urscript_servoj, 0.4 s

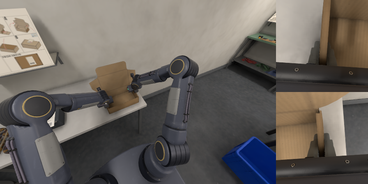R joints 17 38 17 99 -66 28 45, 584 -251 39, 47 0 -88, 0 -100 0, 9. L joints -22 53 7 94 111 -36 -101, 557 -6 22, 45 -1 -89, 0 -100 0, 9. Torso joints 412. Base. Camera 43 -36 664, 60 -30 -74, -45 -90 0
servoj([0.3001, 0.6574, 0.2999, 1.7294, -1.1484, 0.4806, 0.7778]) # right
rq_move(235) # right
servoj([-0.3847, 0.9174, 0.1198, 1.6363, 1.9378, -0.6268, -1.7595]) # left
rq_move(234) # left
set_torso([0.412])
set_base([0.000, 0.000, 0.0000])

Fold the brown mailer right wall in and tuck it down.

servoj([0.2868, 0.6909, 0.2638, 1.7297, -1.1906, 0.4330, 0.8246]) # right
rq_move(236) # right
servoj([-0.3929, 0.9255, 0.1020, 1.6399, 1.9115, -0.6104, -1.7331]) # left
rq_move(239) # left
set_base([0.000, 0.000, 0.0001])
